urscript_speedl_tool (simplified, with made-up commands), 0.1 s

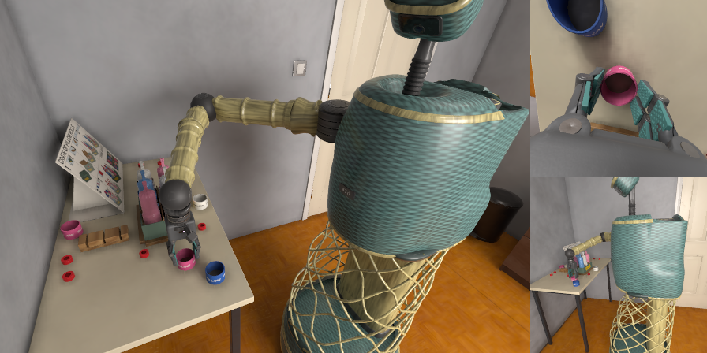R -224 688 608, 0 100 -1, -91 0 -41, 55. Base. Camera 737, 3 54 84, 100 -5 0

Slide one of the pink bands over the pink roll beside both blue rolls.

speedl(in_tool([0.000, 0.000, -0.150, 0.00, 0.00, 0.09]), a=5)
rq_move(145)
set_base([0.000, 0.000, 0.00])
